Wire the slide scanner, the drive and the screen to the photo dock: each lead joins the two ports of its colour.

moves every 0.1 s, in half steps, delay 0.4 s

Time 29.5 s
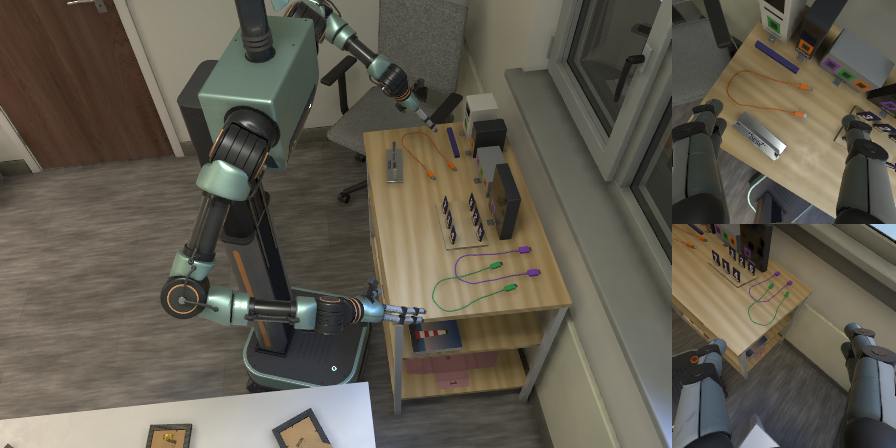C551 R509820440570557544567470432126t500425646i512574647m488574647e393763418 L541832628540589523557496418126t500575645i512426647m488426647e459743655

R498498501 L498498501
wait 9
L499498498
L498500496498500501500
L497502495496500500500
L495504491494500501500
L495506487492500502500
L495508482488500504500
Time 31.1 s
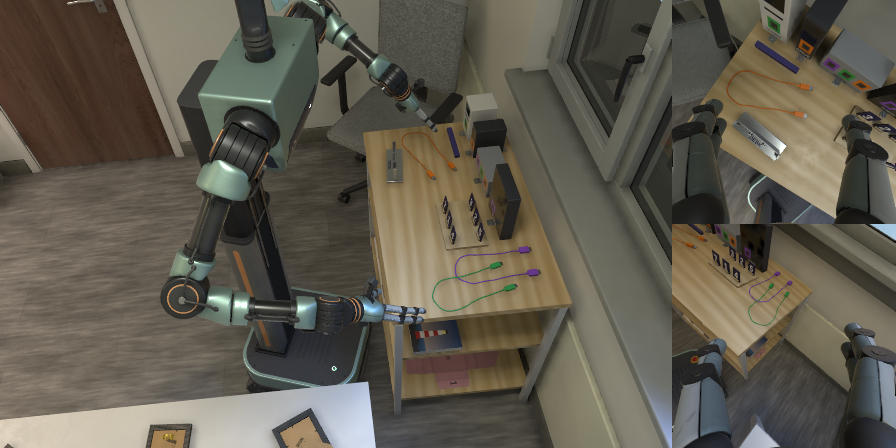C551 R509820440570557544567470432126t500425646i512574647m488574647e393763418 L541832628540589523557496418126t500575645i512426647m488426647e459743655

L495510478484500504500
L498510474482498505500
L498510470479498504500
L498508465479498502500
L498508462476498501500
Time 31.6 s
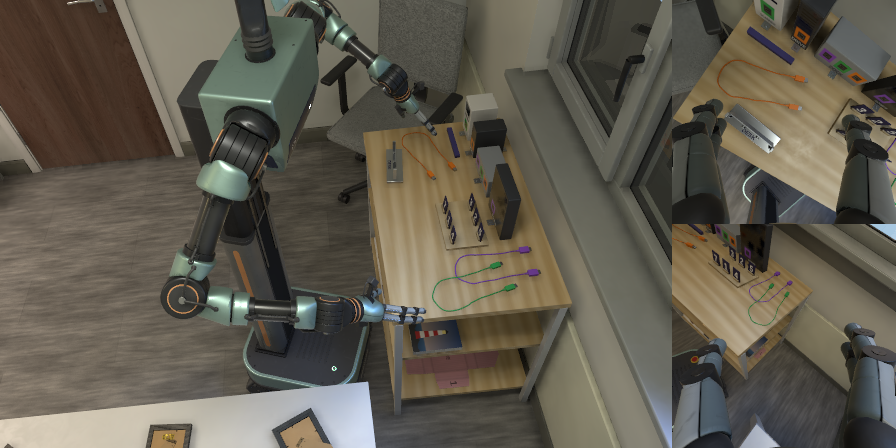C551 R509820440570557544567470432126t500425646i512574647m488574647e393763418 L540834625538591515557490418126t500575645i512426647m488426647e458744654

L500506457472498503500
L504502455470496502500
L507498453468494499500
L511496452465494498500
L515490451464492496500
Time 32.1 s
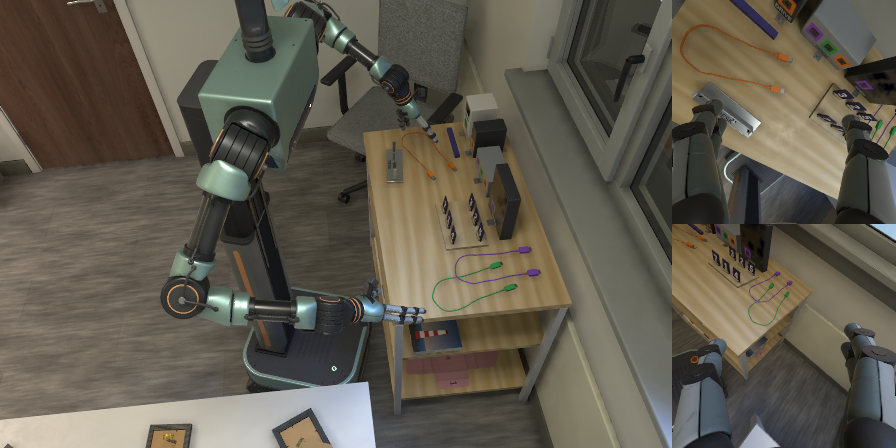C551 R509820440570557544567470432126t500425646i512574647m488574647e393763418 L540837615535593497559475423126t500575645i512426647m488426647e458746653

L521484453463490494500
L528480454462488493500
L534474457461484491500
L538470464460482489500
L542466472462480488500
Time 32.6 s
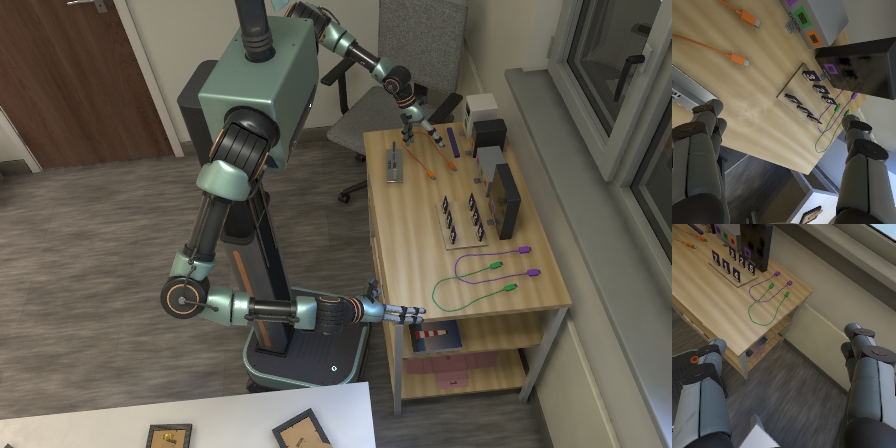C551 R509820440570557544567470432126t500425646i512574647m488574647e393763418 L543836601538587470563452439126t500575645i512426647m488426647e457750651

L548462480462476488500
L551460489461472486500
L555460501463468485500
L557462513466464486500
L556466525467462488500
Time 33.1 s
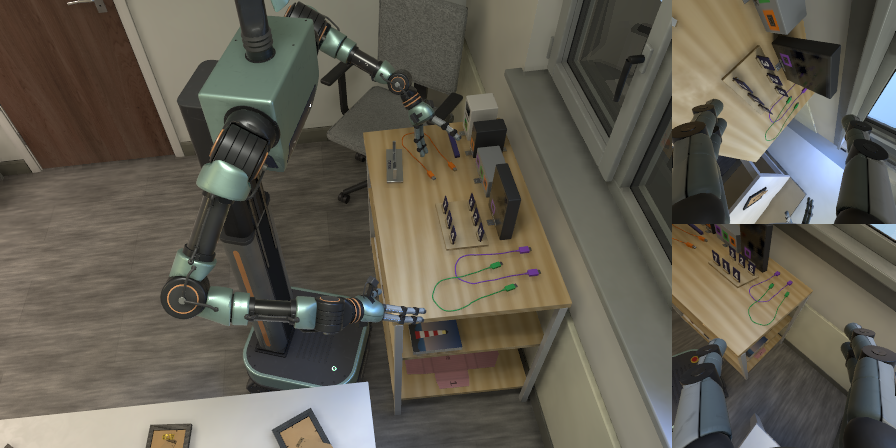C551 R509820440570557544567470432126t500425646i512574647m488574647e393763418 L555828591553568449564429471126t500575645i512426647m488426647e457754648

L554472535468458490500
L552478547469456493500
L545486556473454496500
L540496565474450498500
L532508569474450502500
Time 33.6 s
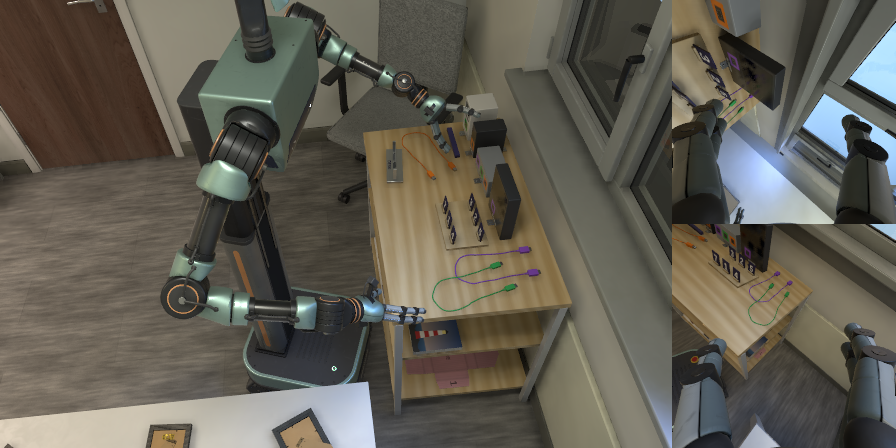C551 R509820440570557544567470432126t500425646i512574647m488574647e393763418 L571817594576543452556419517126t500575645i512426647m488426647e457759645

L523520569477450508500
L515532571477450512500
L506542571480450517500
L499546568485454519500
L497546563491460521500
